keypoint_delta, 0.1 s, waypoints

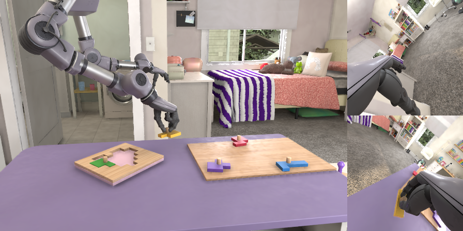R -28 329 993, 7 100 2, 92 -7 40, 7, tips 15 36 124, 22 59 125, 5 56 124, -12 43 56, -28 40 51. L -86 287 1787, 8 94 34, -80 26 -54, 96, tips 15 12 123, 26 -105 124, 5 -106 125, -16 -106 122, -40 -102 103. Base. Camera 413, 0 27 96, 100 1 0

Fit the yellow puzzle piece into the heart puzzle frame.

R484500486506499503489501505t501507498i500494498m500498499r500499501l500500500 L501500500499499500499500500 B500500500
